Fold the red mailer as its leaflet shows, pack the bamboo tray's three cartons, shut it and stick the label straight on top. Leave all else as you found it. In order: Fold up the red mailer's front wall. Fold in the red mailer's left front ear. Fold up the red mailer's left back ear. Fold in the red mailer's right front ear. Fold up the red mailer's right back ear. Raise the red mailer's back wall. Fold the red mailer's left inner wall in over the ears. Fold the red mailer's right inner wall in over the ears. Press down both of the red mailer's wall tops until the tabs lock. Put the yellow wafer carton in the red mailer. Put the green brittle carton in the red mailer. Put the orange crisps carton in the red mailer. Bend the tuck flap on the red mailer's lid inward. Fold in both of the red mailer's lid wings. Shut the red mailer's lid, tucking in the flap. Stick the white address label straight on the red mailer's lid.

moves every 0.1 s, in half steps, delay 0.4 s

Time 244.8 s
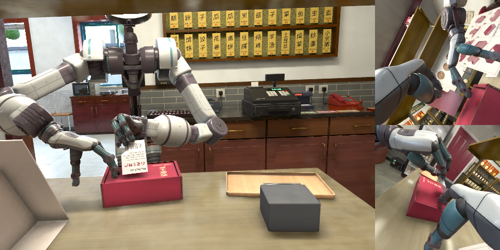C511 R428576448525597496595474485119t521486652i530630654m506630654e310523530 L454550461536536414536579549000t521447652i530435654m506435653e534574592

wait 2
Rm499497501
L500500500
L500506500e506496499
Rm500497501 L500518500500502500500
R500506500 L500528502
L499534506
L498530510
Rm500497501 L497530516
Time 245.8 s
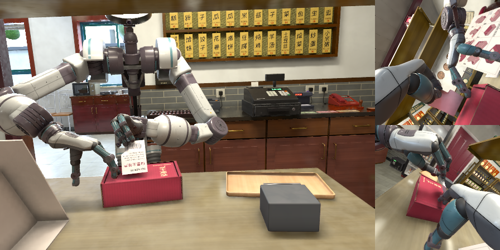C511 R428576448525597496596474485119t521486652i530630654m505630654e310523530 L454551461536536414536579549000t521448652i530435654m506435653e534573592

L496534520
L496534520e502508519
L497532514
L498526508
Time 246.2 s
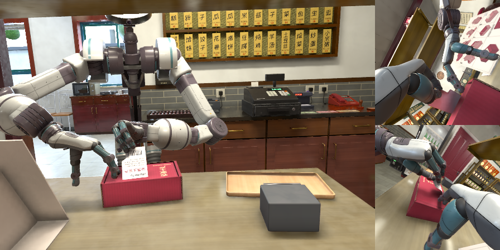C511 R428576448525597496595474485119t521486652i530630654m506631654e310523530 L454557463535536414537579548000t521448652i530435654m506435653e534575594

L499520506
L499514504
Rm501497501
hold
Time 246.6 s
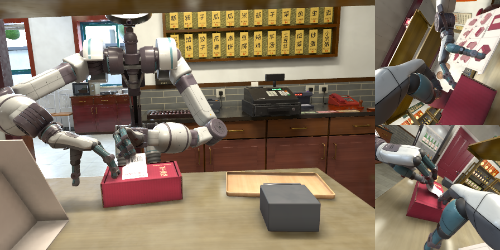C511 R428576448525597496595474485119t521486652i530630654m505631655e310523530 L453564466535536414537579548000t521448652i530435654m506435653e534577598

L500506498
hold
Lt505488496i499511495m501503498
L502504498502502500500
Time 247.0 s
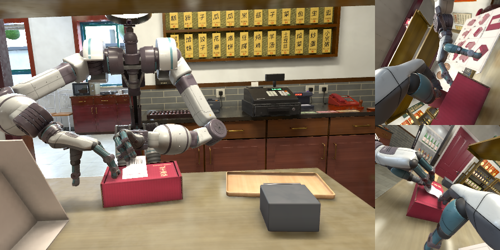C511 R428576448525597496595474485119t521486652i530630654m505630655e310523530 L453566467535536414537580548000t521447652i530434654m506435653e534578600

L506502499502506500500
L508500500500508500500
L510500500500510500500
Rm500496500 L508498500
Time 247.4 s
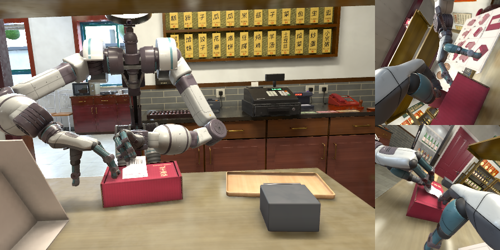C511 R428576448525597496595474485119t521486652i530630654m506631655e310523530 L453566467535536414537580548000t521447652i530434654m506435653e534578600

hold
L500500500500502500500
hold
hold
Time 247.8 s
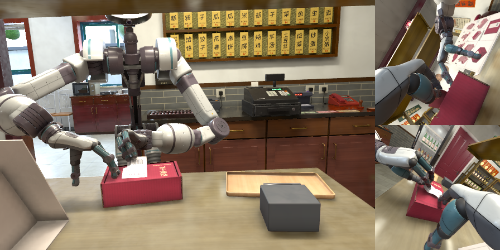C511 R428576448525597496595474485119t521486652i530630654m506631655e310523530 L454566468530536412539580546000t521447652i530434654m506436652e538576601

R504486499502498502500
R513470499
R529470500m500500501
R542488505m500503500e522490482
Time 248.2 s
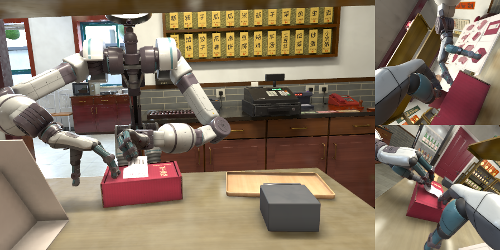C511 R428576448525597496595474485119t521486652i530630654m506630654e310523530 L455566468529536411540580546000t521447652i530434654m506436652e539575602

R551498509
R552500507
R543510507
R530518504
